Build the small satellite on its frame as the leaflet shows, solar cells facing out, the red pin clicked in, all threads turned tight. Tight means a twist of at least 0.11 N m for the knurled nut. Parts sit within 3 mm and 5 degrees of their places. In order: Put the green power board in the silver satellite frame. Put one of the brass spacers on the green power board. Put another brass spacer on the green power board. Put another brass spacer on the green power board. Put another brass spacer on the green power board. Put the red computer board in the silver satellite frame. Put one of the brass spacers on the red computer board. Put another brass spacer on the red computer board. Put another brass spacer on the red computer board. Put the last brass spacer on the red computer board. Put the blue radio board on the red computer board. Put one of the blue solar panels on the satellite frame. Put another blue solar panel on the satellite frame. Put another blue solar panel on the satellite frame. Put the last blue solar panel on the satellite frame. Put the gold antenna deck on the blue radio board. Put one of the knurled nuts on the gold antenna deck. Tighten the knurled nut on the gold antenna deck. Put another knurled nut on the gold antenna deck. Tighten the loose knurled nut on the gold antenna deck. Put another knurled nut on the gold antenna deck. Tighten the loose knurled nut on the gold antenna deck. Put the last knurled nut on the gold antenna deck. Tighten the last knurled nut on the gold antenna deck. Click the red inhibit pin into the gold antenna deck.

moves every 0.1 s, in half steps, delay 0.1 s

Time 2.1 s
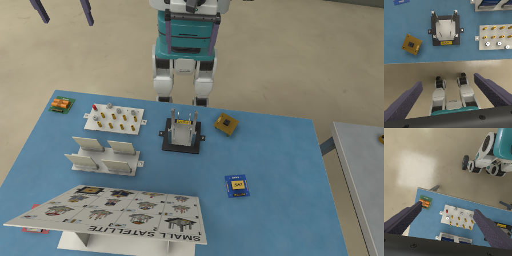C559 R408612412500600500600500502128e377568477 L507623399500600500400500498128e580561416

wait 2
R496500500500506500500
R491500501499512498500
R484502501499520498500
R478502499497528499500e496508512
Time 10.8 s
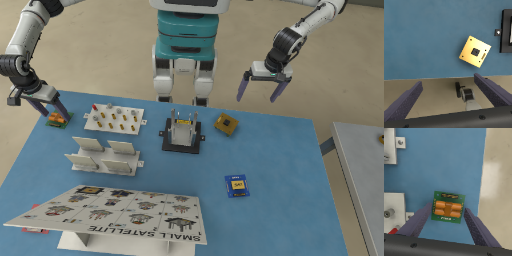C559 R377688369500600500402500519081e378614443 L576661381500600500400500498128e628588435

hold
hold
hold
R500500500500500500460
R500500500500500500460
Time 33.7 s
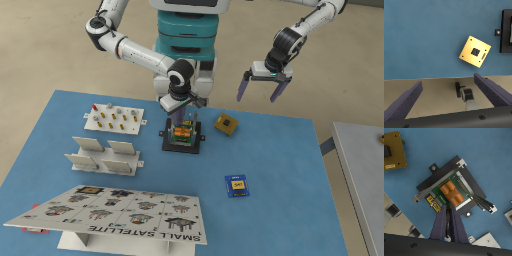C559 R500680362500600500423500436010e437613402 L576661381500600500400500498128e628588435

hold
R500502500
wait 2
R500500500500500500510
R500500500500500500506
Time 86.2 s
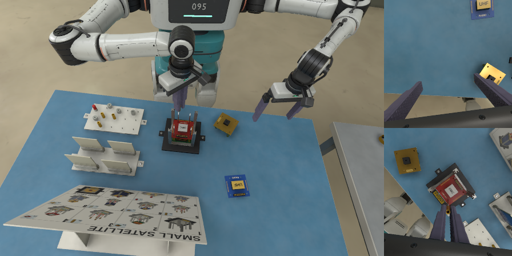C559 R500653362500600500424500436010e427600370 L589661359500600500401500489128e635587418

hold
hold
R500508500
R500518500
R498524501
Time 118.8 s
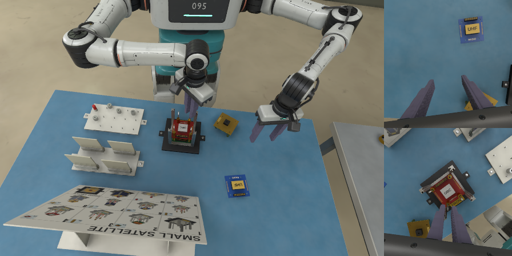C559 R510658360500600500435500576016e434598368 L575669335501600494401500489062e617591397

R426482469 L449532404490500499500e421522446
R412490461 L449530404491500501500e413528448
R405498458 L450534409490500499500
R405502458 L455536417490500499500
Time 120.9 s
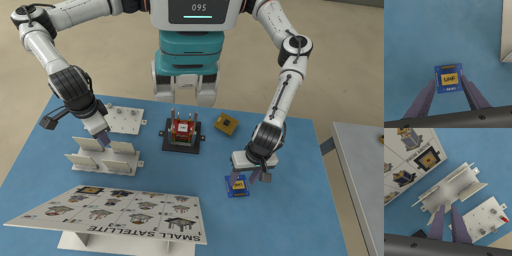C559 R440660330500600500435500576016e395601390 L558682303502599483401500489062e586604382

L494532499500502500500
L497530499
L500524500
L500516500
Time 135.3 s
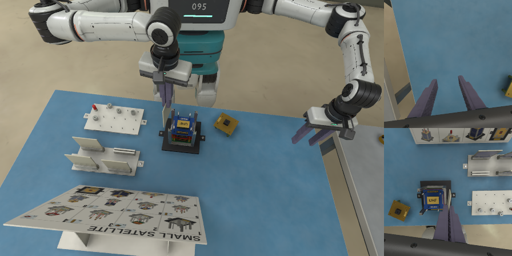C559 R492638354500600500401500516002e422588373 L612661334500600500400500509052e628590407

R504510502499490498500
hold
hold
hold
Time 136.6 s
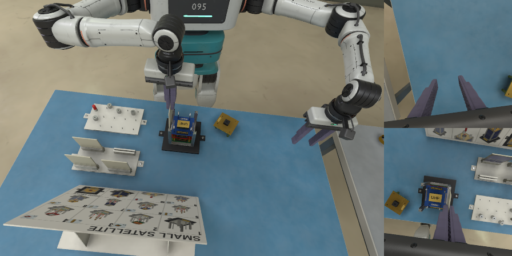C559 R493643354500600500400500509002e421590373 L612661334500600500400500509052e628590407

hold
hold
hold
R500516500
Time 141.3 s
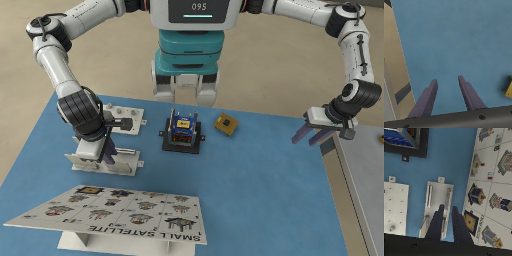C559 R448661315500600500491500400020e409601378 L612661334500600500400500509052e628590407

R500530500
R500536500
R500534500
R500526500
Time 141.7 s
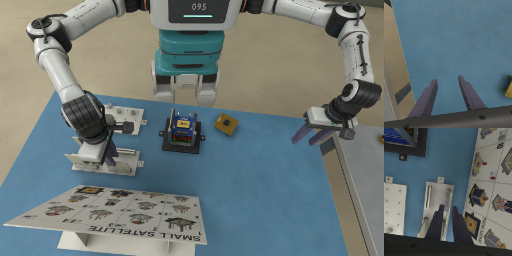C559 R448667314500600500491500400020e409603379 L612661334500600500400500509052e628590407

R502518499500498500500
R500510500
R500504500
hold
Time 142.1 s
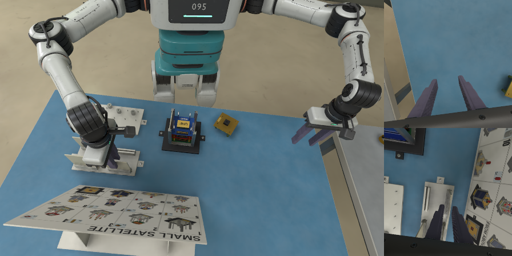C559 R448670314500600500492500400020e409604378 L612661334500600500400500509052e628590407

R500500500500500500480
hold
hold
hold
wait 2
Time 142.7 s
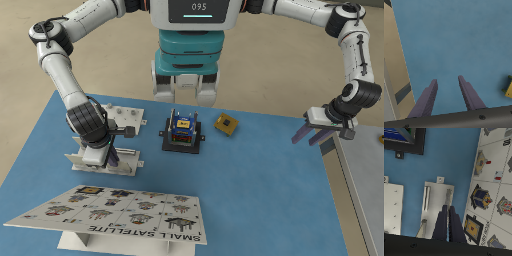C559 R448670314500600500492500400002e409604378 L612661334500600500400500509052e628590407

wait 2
R502492499
R502482499
R500470500
R501458502
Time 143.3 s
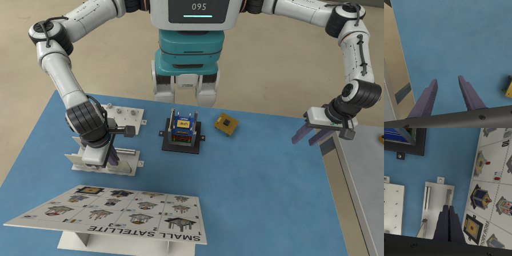C559 R448668314500600500492500400002e409603378 L612661334500600500400500509052e628590407

R512438511
R527422523
R542420537
R554430549
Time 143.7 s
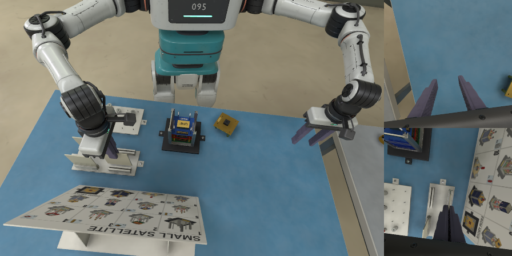C559 R452654318500600499492499400002e409597379 L612661334500600500400500509052e628590407

R561444556
R566452560
R568458563
R571464564e518464495
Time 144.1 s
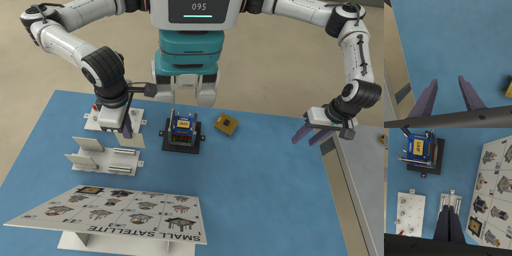C559 R466641330500600499492499400002e411592378 L612661334500600500400500509052e628590407

R571468564e521458496
R574472565502502499500e528468492
R575478566e533476489
R575482566
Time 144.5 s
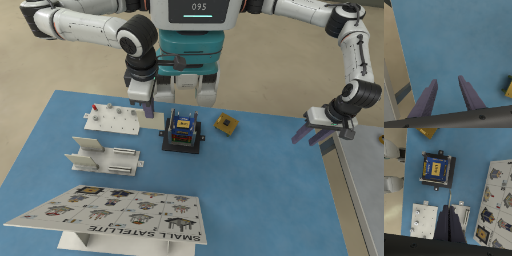C559 R482635344500600500491500400002e417584376 L612661334500600500400500509052e628590407

R575488566
R575496566
R570510562
R560524554
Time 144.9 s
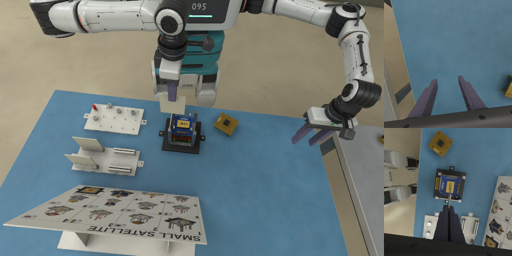C559 R498633359500600500491500400002e428582373 L612661334500600500400500509052e628590407

R539530535
R517530515
R504518502
R500506500
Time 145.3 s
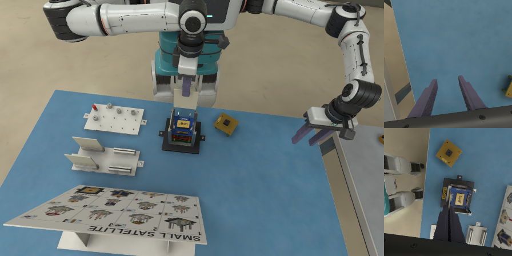C559 R505639365500600500491500400002e431583371 L612661334500600500400500509052e628590407

hold
hold
R500502500
R500506500
R500508500
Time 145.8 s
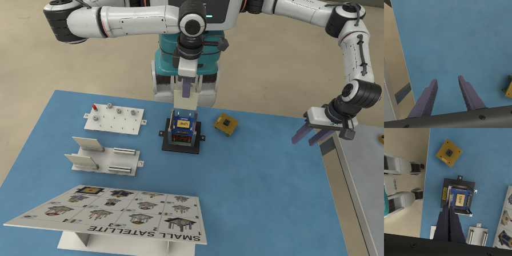C559 R505640365500600500491500400002e431584371 L612661334500600500400500509052e628590407

R500510500
R500510500
R500510500
R500510500
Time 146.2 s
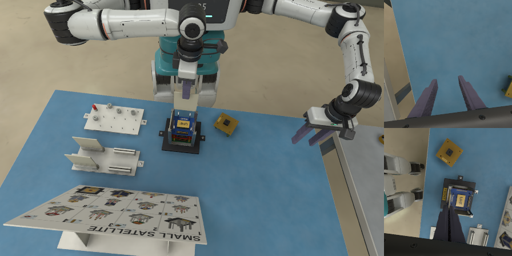C559 R505642365500600500491500400002e431585371 L612661334500600500400500509052e628590407

R500510500
R500508500
hold
hold
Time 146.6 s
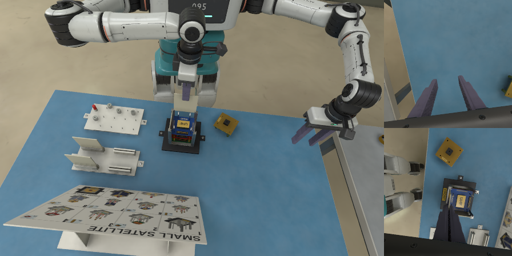C559 R505644365500600500491500400002e431586371 L612661334500600500400500509052e628590407

hold
R500516500
R500534500
R500554500
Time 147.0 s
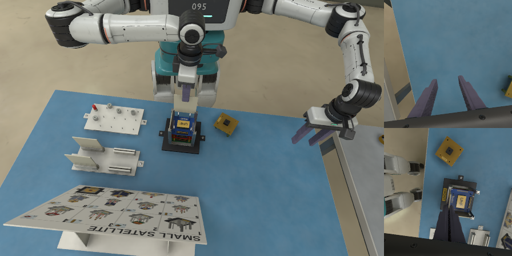C559 R505648365500600500491500400002e431588370 L612661334500600500400500509052e628590407

R500564500
R500564500
R500556500
R500544500
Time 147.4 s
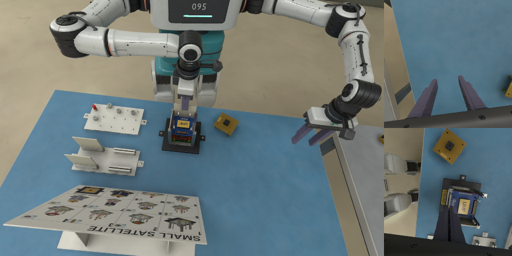C559 R505661365500600500491500400002e430595369 L612661334500600500400500509052e628590407

R500536500
R500526500
R500518500
hold
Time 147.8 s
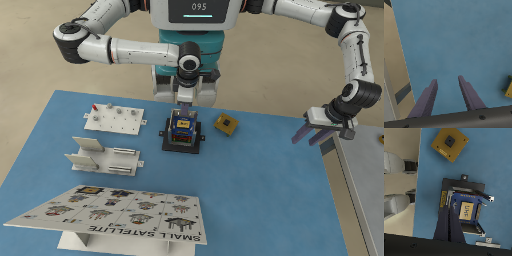C559 R505667365500600500491500400002e430598369 L612661334500600500400500509052e628590407

hold
R500500500
hold
R500500500500500500510
R500500500500500500508
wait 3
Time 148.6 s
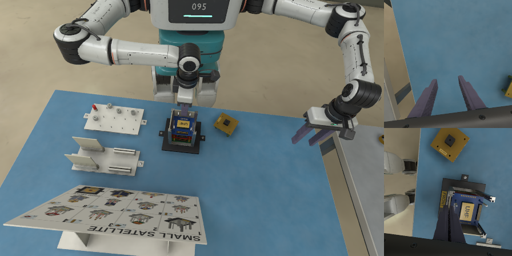C559 R505667365500600500491500400010e430598369 L612661334500600500400500509052e628590407

hold
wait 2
R500488500
R500476500
R500460500e499470503
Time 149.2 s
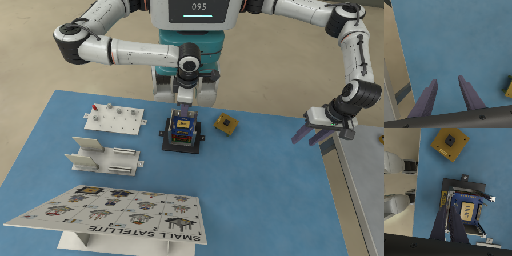C559 R505666365500600500491500400010e430597369 L612661334500600500400500509052e628590407

R496450498e498468504
R473454491
R445466480500500500510
R421480472
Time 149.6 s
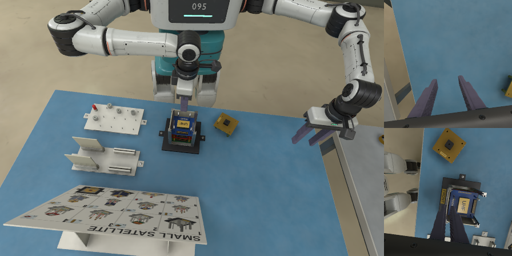C559 R502656364500600500491500400010e425592372 L612661334500600500400500509052e628590407

R408488466
R402494465
R399496464
R399500464
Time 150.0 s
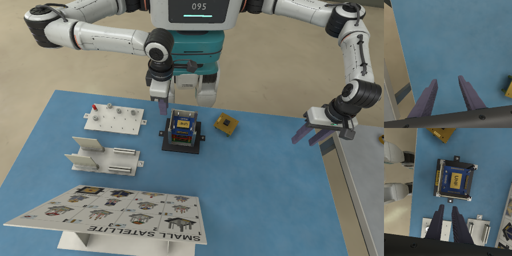C559 R481654357501600500491500400020e407593380 L612661334500600500400500509052e628590407

R399502464
R399504464e444506547
R399504464e454504543
R401506463e458504543
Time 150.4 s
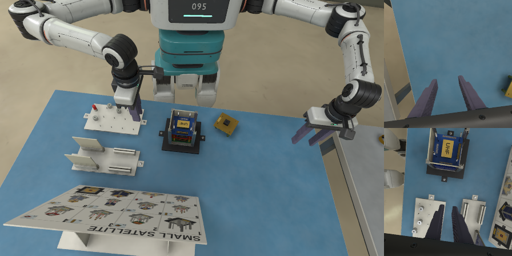C559 R459654349501600500491500400020e395595390 L612661334500600500400500509052e628590407

R401508463
R401510463
R402512465
R406516467
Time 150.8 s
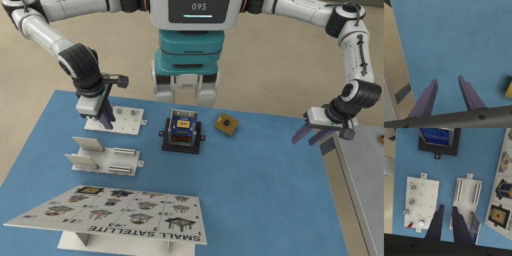C559 R437656341501600500491500400020e388597398 L612661334500600500400500509052e628590407

R413518470
R436518477
R463518486
R484512493
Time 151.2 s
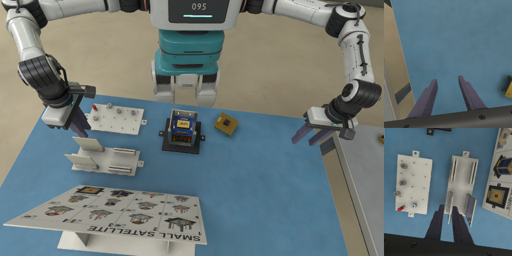C559 R421660335501600500491500400020e386599401 L612661334500600500400500509052e628590407

hold
hold
hold
hold
R502514499
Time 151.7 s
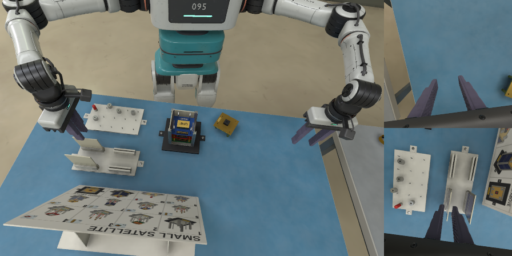C559 R420661335500600500491500400020e386599402 L612661334500600500400500509052e628590407

R502528499
R500536500
R500534500
R500528500
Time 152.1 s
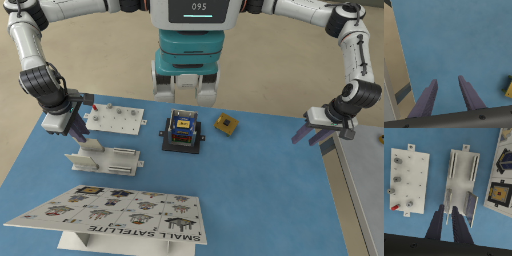C559 R420667335500600500491500400020e386601401 L612661334500600500400500509052e628590407

R500520500
hold
R500502500
R500500500500500500480
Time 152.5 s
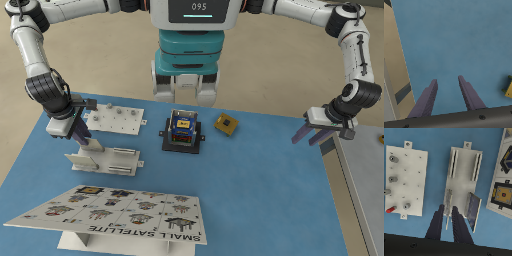C559 R420670335500600500491500400020e386602402 L612661334500600500400500509052e628590407

hold
hold
hold
hold
hold
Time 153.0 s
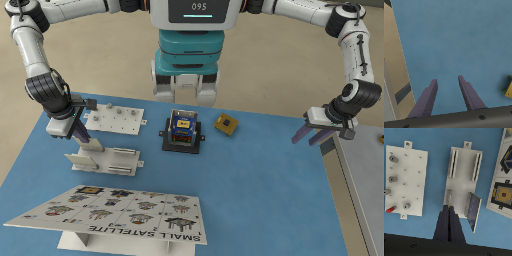C559 R420670335500600500491500400002e386602402 L612661334500600500400500509052e628590407

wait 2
R500492500
R500482500
R500470500
R504460500500502500500
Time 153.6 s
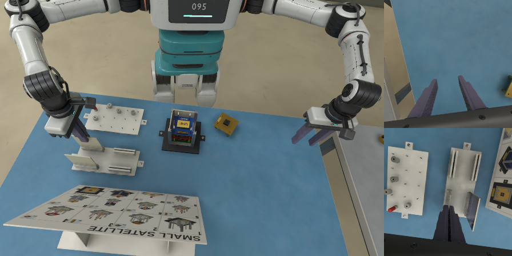C559 R420667335500600500491500400002e386601402 L612661334500600500400500509052e628590407

R527452505500520500500e508478490
R551448510500538500500
R575448514501544502500
R591450516500546500500
